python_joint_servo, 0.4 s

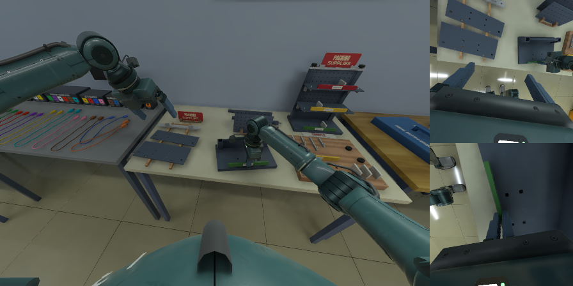R joints 53 19 -52 70 50 -97 -58, 546 -154 15, -1 0 -100, 100 7 -1, 6. L joints 98 50 -82 99 93 -79 40, 530 189 279, 32 -25 -91, -21 -96 20, 110. Torso joints 381. Base. Head 0 42. Camera 113 0 528, 74 0 -67, 0 -100 0
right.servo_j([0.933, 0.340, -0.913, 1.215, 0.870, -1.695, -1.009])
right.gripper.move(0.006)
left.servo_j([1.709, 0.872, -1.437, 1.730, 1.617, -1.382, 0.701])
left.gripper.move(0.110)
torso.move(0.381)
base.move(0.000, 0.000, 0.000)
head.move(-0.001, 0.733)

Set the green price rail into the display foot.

right.servo_j([0.908, 0.322, -0.927, 1.151, 0.851, -1.630, -1.037])
right.gripper.move(0.000)
left.servo_j([1.707, 0.863, -1.440, 1.715, 1.617, -1.381, 0.694])
